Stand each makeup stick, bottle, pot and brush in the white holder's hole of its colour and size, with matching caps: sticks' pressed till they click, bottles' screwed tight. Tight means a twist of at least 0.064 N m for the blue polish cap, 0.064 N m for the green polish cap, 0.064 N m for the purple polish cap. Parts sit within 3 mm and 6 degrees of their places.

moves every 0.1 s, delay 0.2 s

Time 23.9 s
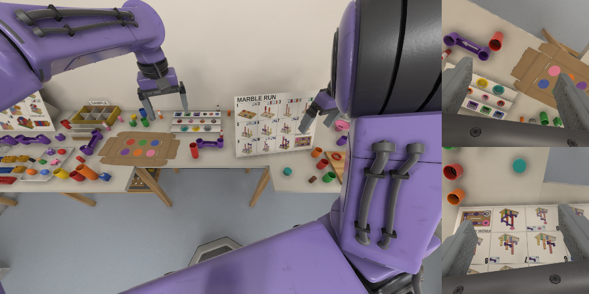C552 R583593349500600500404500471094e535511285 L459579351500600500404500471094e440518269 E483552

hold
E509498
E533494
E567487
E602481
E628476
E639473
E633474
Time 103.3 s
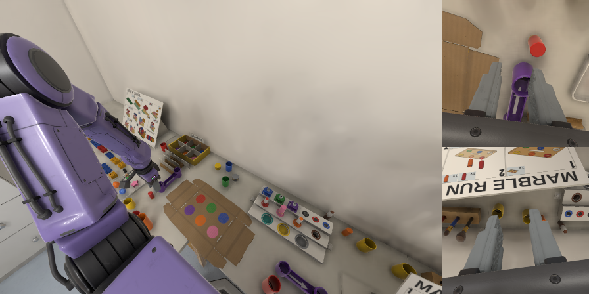C542 R623588262500600500409500541032e548510231 L424646349500600500419500559033e431517308 E535542

hold
hold
hold
hold
L502509497e502504507
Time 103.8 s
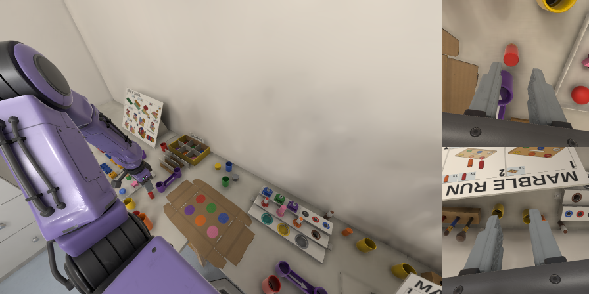C542 R622588262500600500409500541032e548510231 L418647349500600500419500559033e428519310 E535542

L503519494e503509515
L503531493e500516523
L502538495e496522528
L500536497e494523526
L500529499
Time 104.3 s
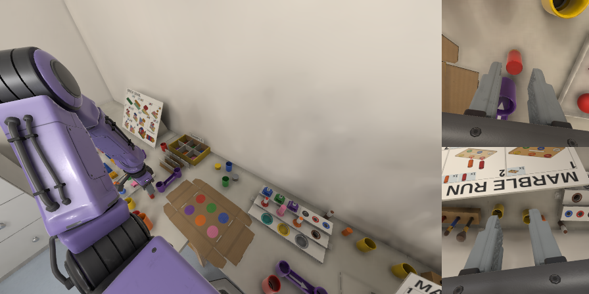C542 R622588262500600500409500541032e548510231 L418654348500600499419500559033e428523315 E535542

L500518500
hold
hold
hold
hold
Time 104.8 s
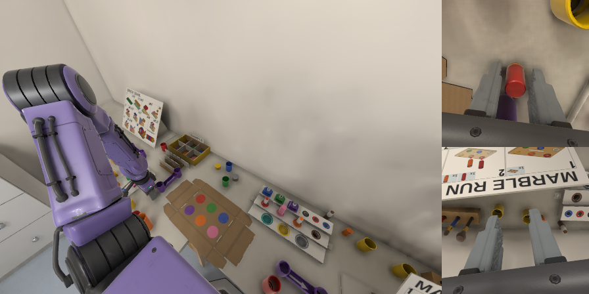C542 R623588262500600500409500541032e548510231 L418662348500600499419500559033e427528321 E535542

hold
L500500499500500500467
hold
hold
L500500500
L501491500
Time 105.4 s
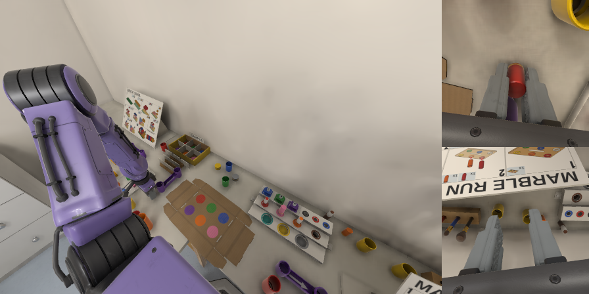C542 R622588262500600500409500541032e548510231 L418662348500600500419500559020e427528321 E535542

L503476500
L511458499
L523446498e529462463
L538443496e546461462
L551447495e555465463
L562456494e557472465
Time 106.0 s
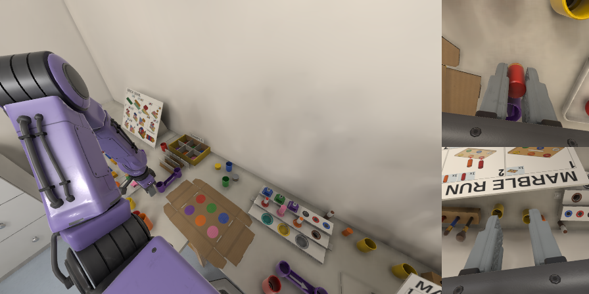C542 R623588262500600500409500541032e548510231 L421652347500600500419500559020e431521314 E535542

L570465493e552479466
L574473493e547485469
L577479493e543490472
L578484493e540493476
L579488492e538497480
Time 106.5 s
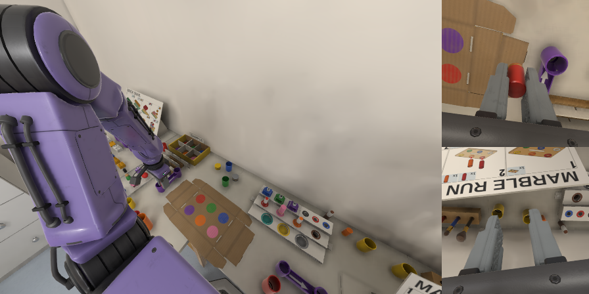C542 R622588262500600500409500541032e547510231 L446634346499600500419499559020e455509299 E535542

L580492492500501498500e536499483
L581495492
L581498492
L581500492e532507494
L582502492e532510496
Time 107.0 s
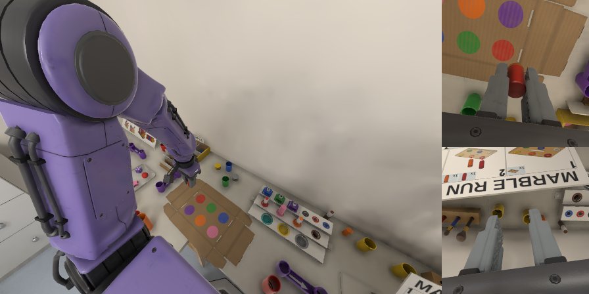C542 R622588262500600500409500541032e547510231 L472630343499600500420499559020e467509293 E535542

L582503492e534512498
L582505492e533514502
L582507492e528515510
L582509492e523516518
L582510492e520519524
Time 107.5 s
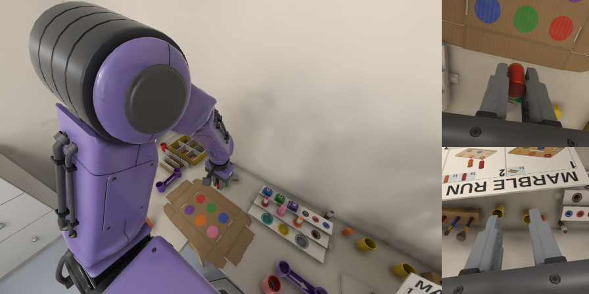C542 R622588262500600500409500541032e548510231 L502631341499600501420499560020e481512290 E535542

L581512493e521522528
L581514492e523527530
L575516493e524529530
L565518494e524530526
L549516496e519525520
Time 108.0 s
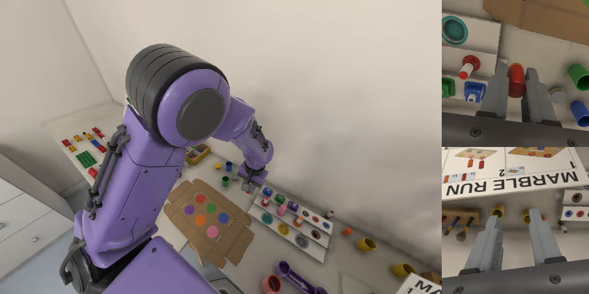C542 R622588262500600500409500541032e548510231 L532635338499600500420499560020e490519298 E535542

L530511497
hold
hold
hold
hold
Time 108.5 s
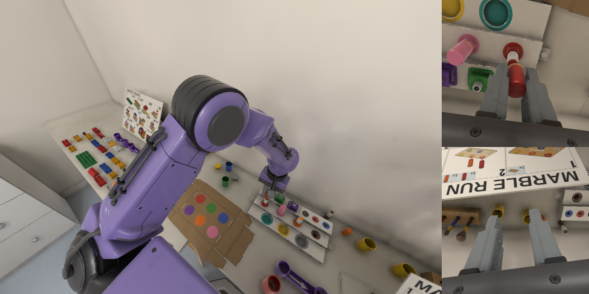C542 R622588262500600500409500541032e547510231 L549640337500600500420500560020e496528304 E535542

hold
L501503500
L500505500500501500500
L500509500
L500513500
L500518500e504510509
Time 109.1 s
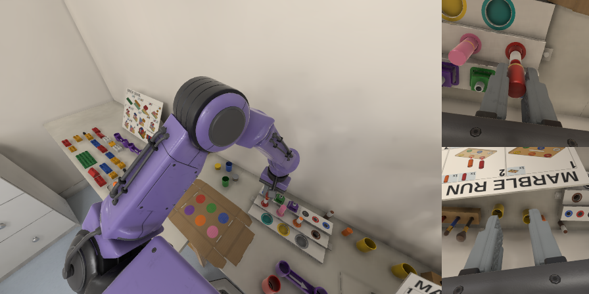C542 R622588262500600500409500541032e548510231 L550641337500600500420500560020e497529305 E535542

L500522499e503513513
L500523500
L500523500
L500520500
L500517499
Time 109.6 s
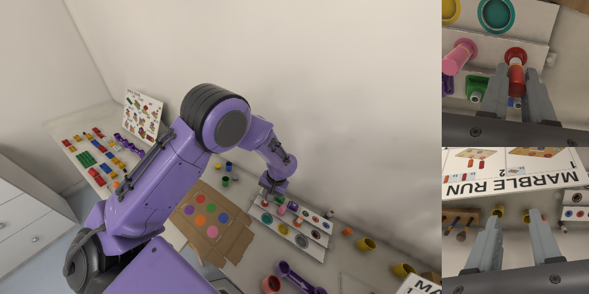C542 R622588262500600500409500541032e548510231 L550648337500600500420500560020e499533309 E535542

L500514499
L500514500
L500515500
L500514500
L500506500
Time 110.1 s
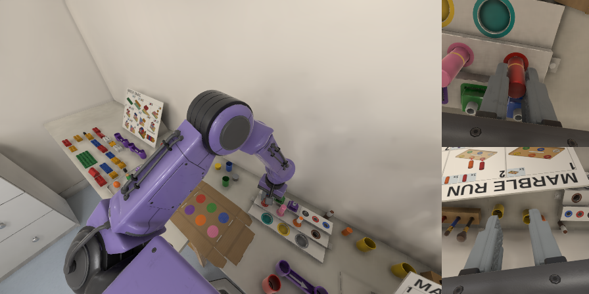C542 R623587262500600501409500541032e548510232 L551651337500600501420500560020e501535310 E535542

L500497500
L499492499
L499489499
L500489500
hold
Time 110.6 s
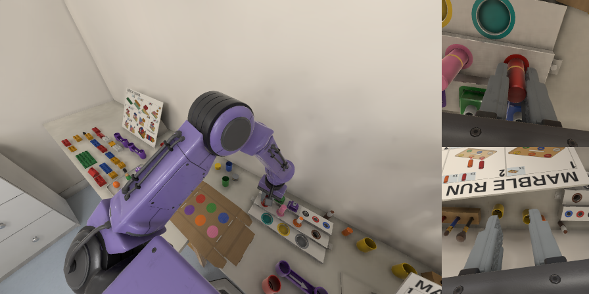C542 R622587262500600500409500541032e547510231 L550652336500600500420500560020e500535310 E535542

L500497500
hold
hold
hold
L500503500
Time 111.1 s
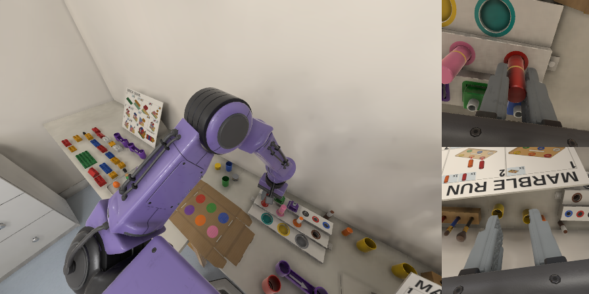C542 R622587262500600500409500541032e548510231 L550650336500600500420500560020e499534309 E535542

L500507500
L500511500
L500511500
L500509500
hold
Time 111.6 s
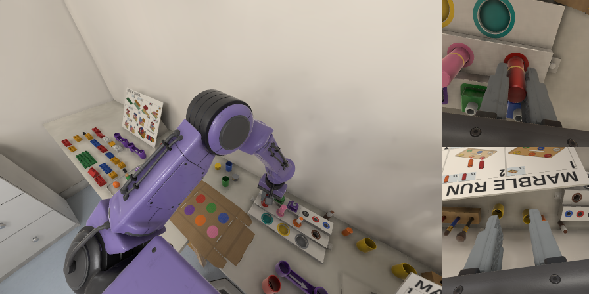C542 R622587262500600500409500541032e548510231 L550652336500600500420500560020e500535310 E535542

hold
hold
hold
L500503500499500500529
hold
hold
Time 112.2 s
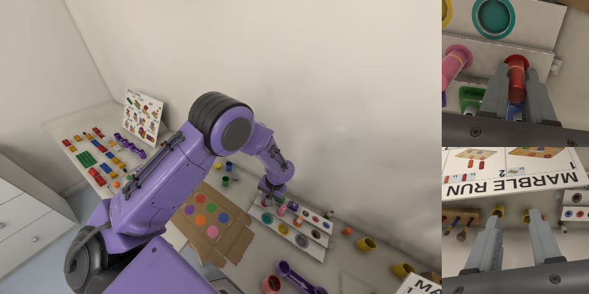C542 R623587262500600500409500541032e548510231 L550653337500600501420500560020e501535310 E535542

hold
L499497500
L499485500
L499472501
L496466504500501500500
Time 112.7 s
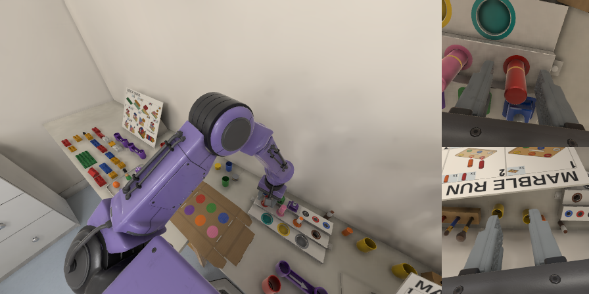C542 R622587262500600500409500541032e548510231 L550653337500600500420500560049e500535310 E535542

L491469510500503500500
L479478523500506500500
L466487537500509500500
L456494548500512500500
L450498554500513500500
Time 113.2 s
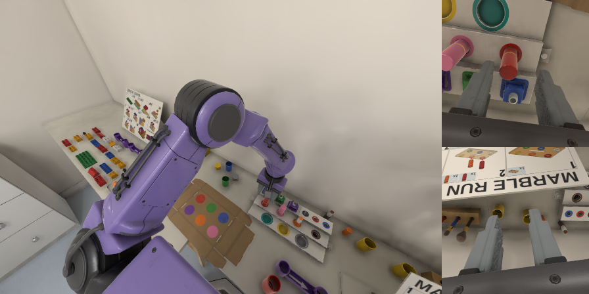C542 R622587262500600500409500541032e548510231 L547643340500600500422500563049e493529312 E535542

L448501556500514501500
L447503557500514501500
L447504557500514501500
L448506557500514500500
L448506557501514500500
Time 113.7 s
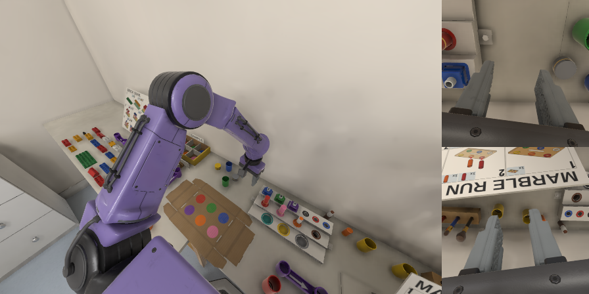C542 R623587262500600500409500541032e548510231 L528642361500600499435501576049e479530323 E535542

L447507557501514500500
L447508557501514500500
L449508556501514501500
L454509550501512501500e469525522
L461509542501510501500e475523518
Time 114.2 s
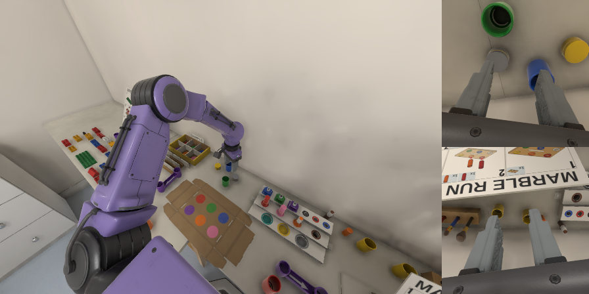C542 R623587262500600500409500541032e548510231 L509645382501600500450501586049e465537334 E535542

L474506528
L485504515
L494501506500501500500
hold
hold
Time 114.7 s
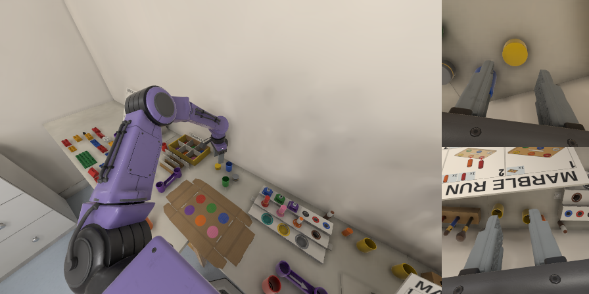C542 R623588262500600500409500541032e548510231 L497647395500600500459500591049e459544338 E535542

hold
L500509497
L500519494
L500531493
L500538495
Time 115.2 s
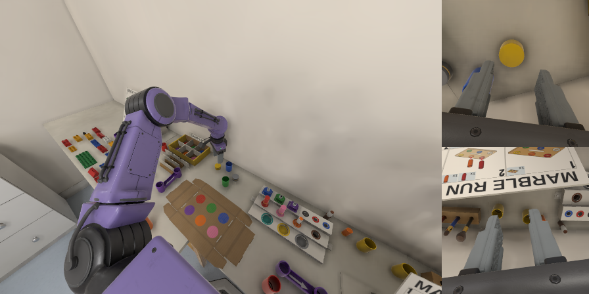C542 R623588262500600500409500541032e548510231 L497648395500600500459500591049e458544339 E535542

L500536498
L500530499
L500519500
hold
hold
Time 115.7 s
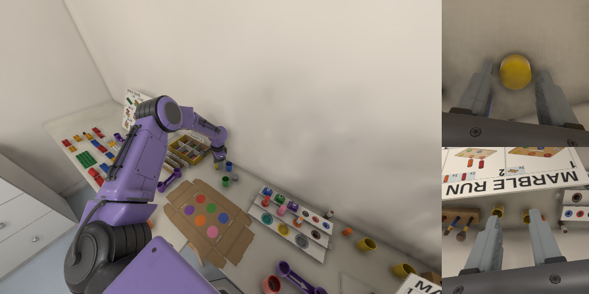C542 R622588262500600500409500541032e548510231 L496662394500600499459500591049e461551341 E535542

hold
hold
L500500499500500500460
L500500499500500500460
L500499499500500500460
L500499500500500500490
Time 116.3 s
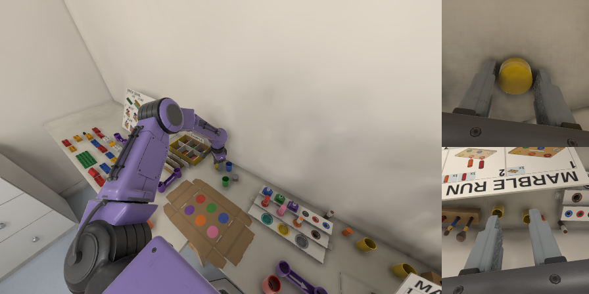C542 R622588262500600500409500541032e548510231 L496663394500600500459500591035e461552342 E535542

L500500500500500500490e494502501
L500500500500500500490e485507504
Le475512506
Le470516507
Le468520507
Le468522506
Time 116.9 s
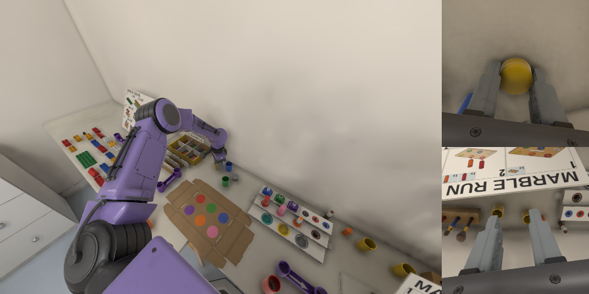C542 R622588262500600500409500541032e548510231 L496662393500600500459500591035e458553343 E535542

L500491500
L500475499501498500500
L502457495501496500500
L505442487500494500500e483468487
L508436476500493500500e483462483
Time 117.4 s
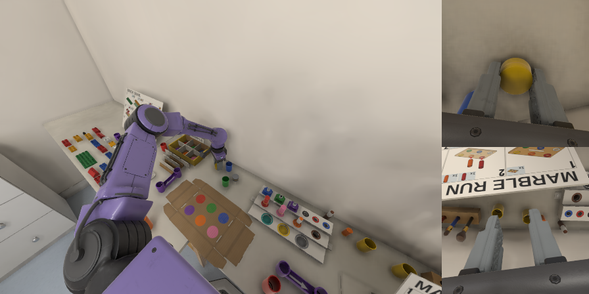C542 R623588262500600500409500541032e548510231 L496661393500600500459500591035e448558344 E535542

L513438464499492500500e485460480
L519446453499491500500e491460479
L525457444499491500500e498462479
L531469438499491501500e507466480
L535480434499491501500e515469482
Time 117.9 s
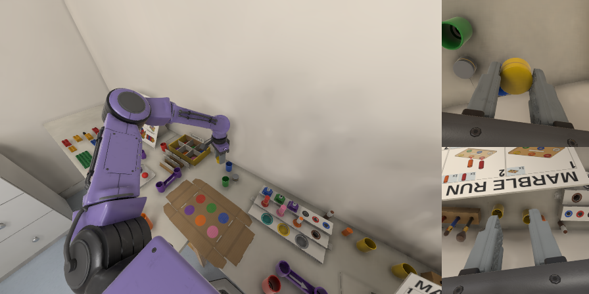C542 R623588262500600500409500541032e548510231 L500639385501600501451500587035e442544338 E535542

L538490433499491501500
L541498433499491500500
L543505434499492500500
L545510435499492500500e545485487
L547515437499492500500e550490488
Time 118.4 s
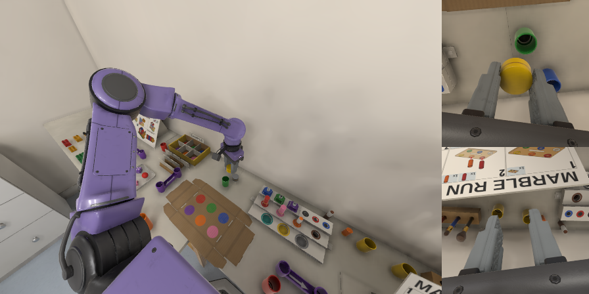C542 R623588262500600500409500541032e548510231 L513631361500600501441499581035e447533331 E535542

L548519440499491499500e554495488
L550522442499491499500e558499486
L551525444499491499500e561504484
L553527446499491499500e563509482
L554529448499491499500e564515480
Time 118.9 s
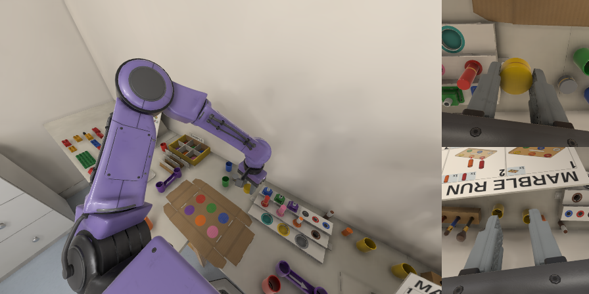C542 R622588262500600500409500541032e548510231 L532636336500600501432499573035e471528325 E535542

L555531450499491499500e563520478
L556534453500492500500e562527478
L553534458500492499500e555532482
L546534466500493499500
L534528475
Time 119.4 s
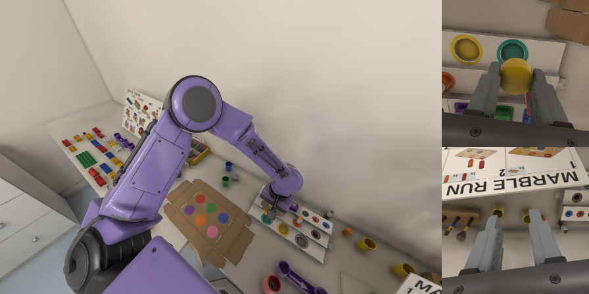C542 R622588262500600500409500541032e547510231 L550646320500600500425499566035e490533319 E535542

L521518485499497499500
hold
hold
hold
hold
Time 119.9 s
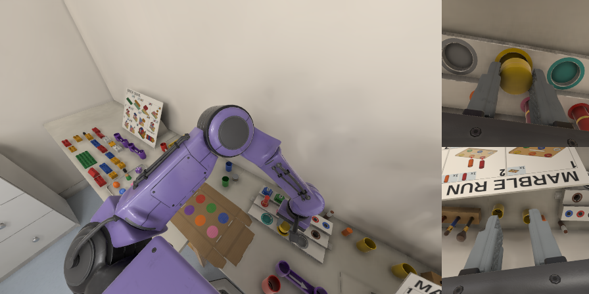C542 R622588262500600500409500541032e547510231 L563655311500600500421500561035e502542315 E535542

hold
L501503500
L501505501501499500500
L501509501
L500512501
L500513500500500500500
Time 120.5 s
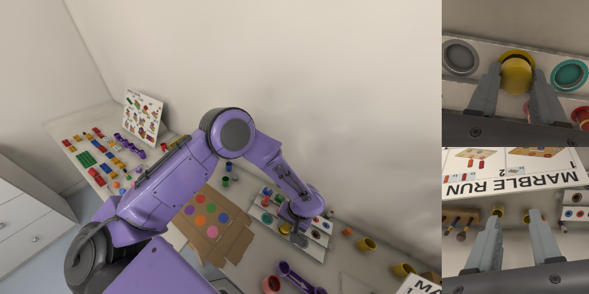C542 R622588262500600500409500541032e548510231 L564657311500600500420500560035e503543314 E535542

L499513500
hold
L500505500
hold
hold
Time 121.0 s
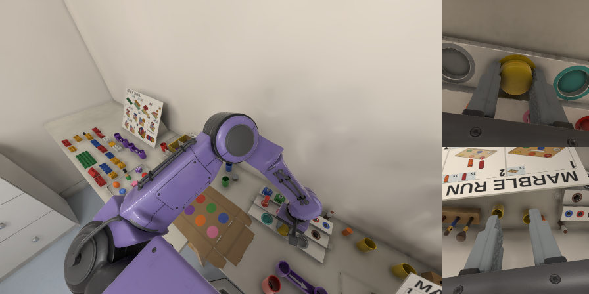C542 R622588262500600500409500541032e548510231 L563661311500600500420500560035e505546314 E535542

hold
L500501500500500500514
hold
hold
hold
L499496500
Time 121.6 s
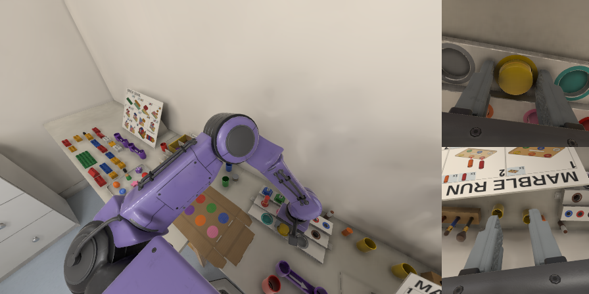C542 R622588262500600500409500541032e548510231 L564661311500600500420500560049e505546314 E535542

L499487500
L491479504
L478475511
L463476520e467474514
L453478530e458474519
L449480539e453478523
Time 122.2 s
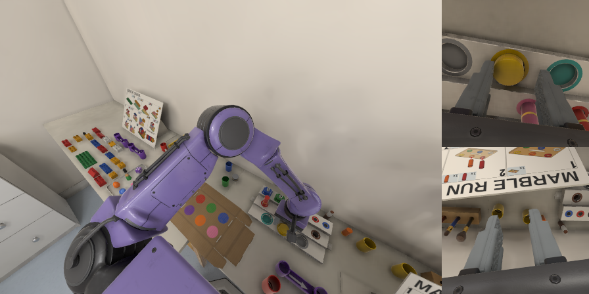C542 R622588262500600500409500541032e547510231 L560656312500600500420500560049e502542315 E535542

L449483546e451482524
L452485551500499501500e452488524
L456488555
L460490559
L464492563
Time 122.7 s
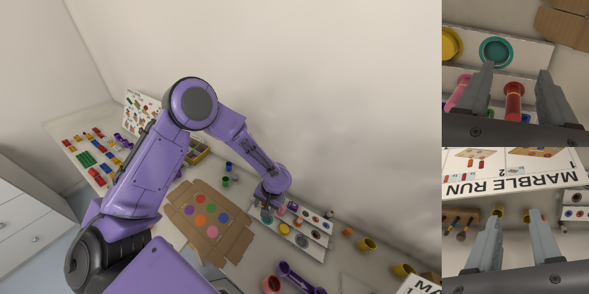C542 R623588262500600500409500541032e548510231 L541648330501600500420500560049e482533324 E535542

L468493566
L471496567e466515522
L473498568
L474501568
L475504563500499500500
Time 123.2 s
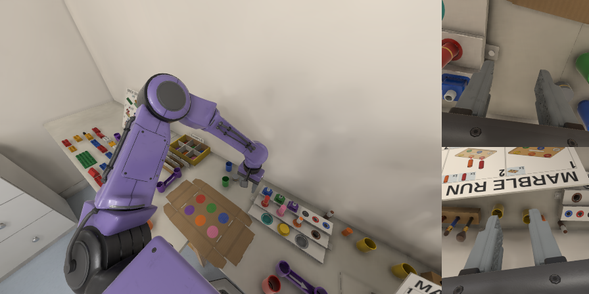C542 R622588262500600500409500541032e548510231 L530645352500600500420500560049e470535331 E535542

L477506555
L482506540
L488504524
hold
hold
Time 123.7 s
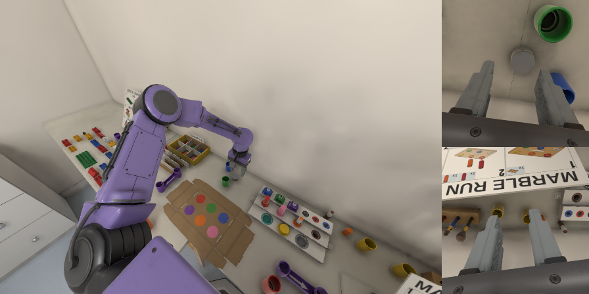C542 R623588262500600500409500541032e548510231 L521647374500600499419500559049e462544338 E535542

hold
hold
hold
L500510500
L499521500
L499533500e507518507
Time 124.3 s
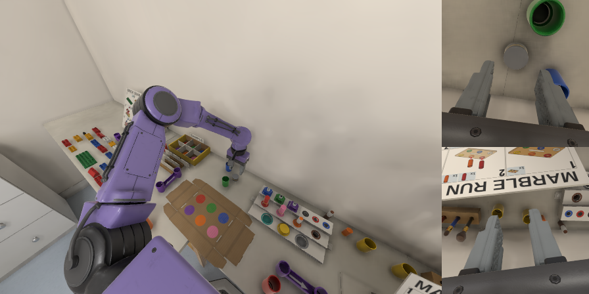C542 R622588262500600500409500541032e548510231 L520648375500600500419500559049e462544338 E535542

L499538500e509521508
L500535500e508520507
L500528500e507517506
L500518500501500500500
hold
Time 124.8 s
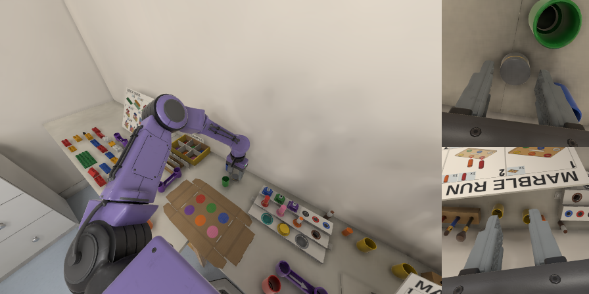C542 R622588262500600500409500541032e548510231 L520660375500600500419500559049e465551341 E535542

hold
hold
hold
L500500500500500500460
L500500500500500500460
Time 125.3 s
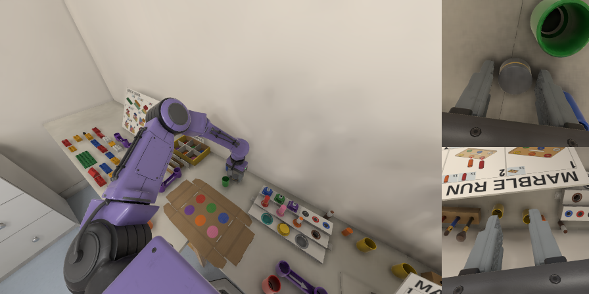C542 R622588262500600500409500541032e548510231 L520662375500600500419500559049e466552341 E535542

L500499500500500500465
hold
L500497499
L501484498
L503467496
L508450490
